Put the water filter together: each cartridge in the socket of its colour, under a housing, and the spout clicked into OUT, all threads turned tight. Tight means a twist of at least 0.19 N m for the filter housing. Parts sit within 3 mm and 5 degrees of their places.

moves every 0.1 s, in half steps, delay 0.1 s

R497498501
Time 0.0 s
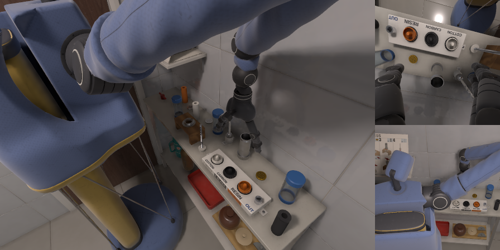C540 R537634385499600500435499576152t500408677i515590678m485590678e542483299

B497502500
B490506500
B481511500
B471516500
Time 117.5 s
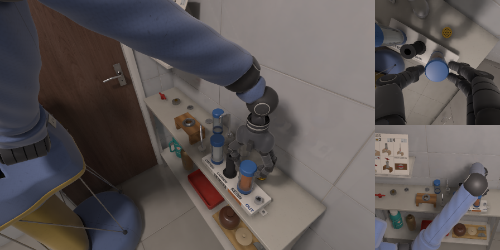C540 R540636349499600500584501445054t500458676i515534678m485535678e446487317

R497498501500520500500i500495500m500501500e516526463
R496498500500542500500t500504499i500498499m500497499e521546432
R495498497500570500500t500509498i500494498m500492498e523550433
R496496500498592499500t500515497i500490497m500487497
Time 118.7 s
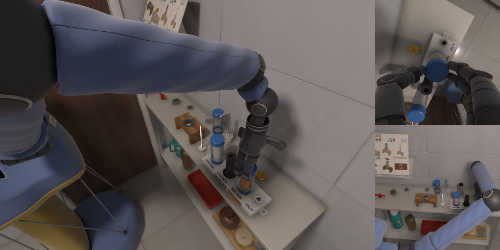C540 R539636349499600500431499428049t500461676i515531678m485533678e453507292

R498496504501586498500e512526486
R498496504501590498500
R499496502500596500500
R501496503500598500500
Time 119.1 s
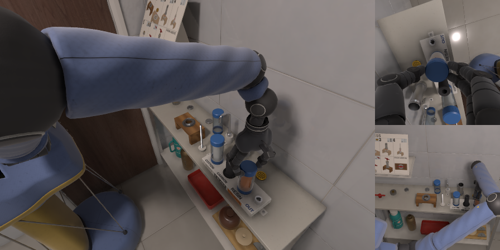C540 R539636349499600500401499487049t500461676i515532678m485534678e454512287

R501498503498598499500
R501498503499598497500
R501496503501600498500
R502498501501600498500
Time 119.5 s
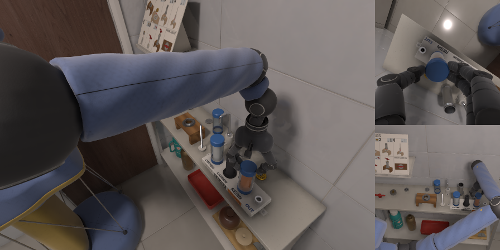C540 R539636349499600500418500558049t500461676i515532678m485534678e456519283

R502498501500598500500
R502498501498598499500
R502498501498600499500
R502498501498600499500
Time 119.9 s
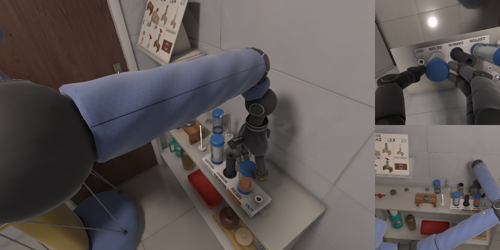C540 R539636350499600500480500598049t500461676i515532678m485534678e458526279

R503498499500598500500
R501496498500596500500
R501498498498592499500
R501498498498590499500
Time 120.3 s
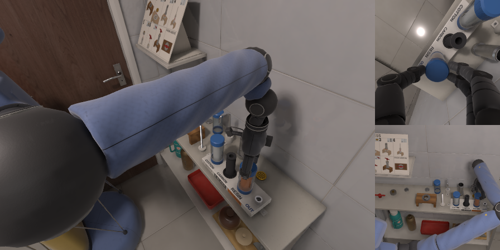C540 R539636350499600501550500586049t500461676i515532678m485534678e460531277

R501496498498588499500e501492507
R499498497500590500500
R499498497498592499500e505504503
R500498496500586500500e499484511
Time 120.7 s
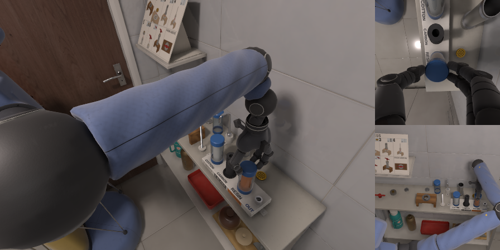C540 R539636350500600500593500536049t500461676i515532678m485533678e460532276

R499498497500574500500e491454525
R497496496498560499500e490454527
R497496496498548499500e493466521
R497496496500540500500e495472518
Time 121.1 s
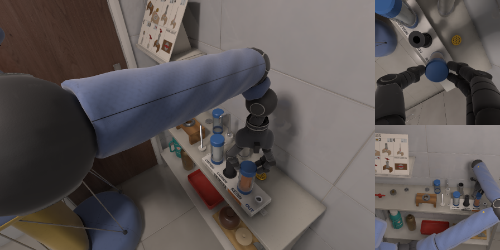C540 R540636350500600500599500486048t500461676i515530678m485533678e458525280

R496496495500536500500i500491498m500487497
R495496497500526500500e503500504
R496496498
hold
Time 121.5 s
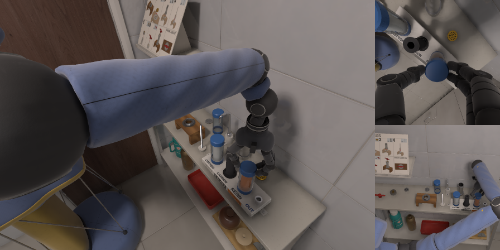C540 R540636350499600500594501467049t500461676i515531678m485533678e457521282

hold
Rt500508499i500494499m500492499
R496494498t500501500i500499500m500499500
Rt500499500i500501500m500501500
Rt500498500i500502500m500502500
Rt500497500i500503500m500503500
Rt500496500i500507500m500507500
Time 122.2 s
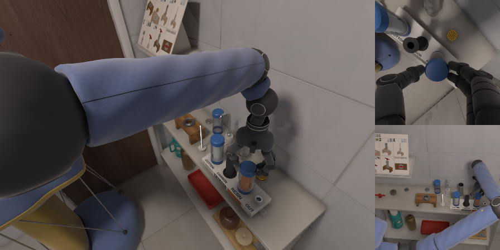C540 R540636349499600500594501465053t500459676i515533678m485535678e457521282

Rt500496500i500509500
Rt500499500i500507500
R496480503501496498500t500497500i500507500m500506500
R492450507501486498500t500498500
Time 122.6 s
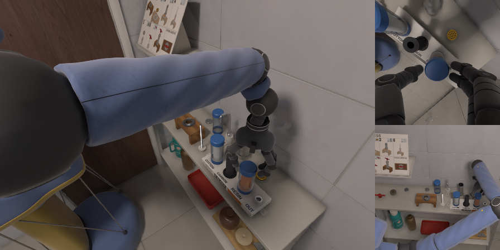C540 R540636349499600500594501465063t500455676i515540678m485540678e457521282

R484442521500464496500
R474462538498430492500
R469484549497408489500
R469494553497402489500e487470516
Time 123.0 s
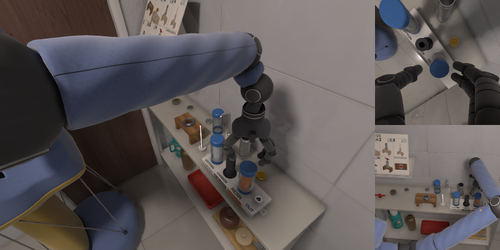C540 R537627354503600500600497493069t500453676i515545678m485545678e453514283

R469494553494402490500
R470492554492402489500
R472490555492402489500
R474490556491402488500
